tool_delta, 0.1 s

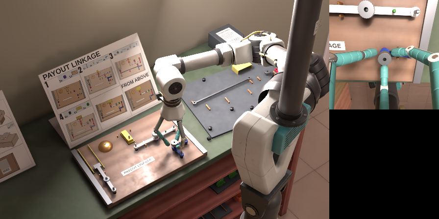R -23 1336 1203, 0 100 -1, 100 0 8, 29, tips 0 -21 200, 18 10 200, -18 10 199. Base. Camera 1395, -3 70 72, 100 4 0

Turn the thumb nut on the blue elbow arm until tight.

R500500500499500422501t500500500i499500500m500500500
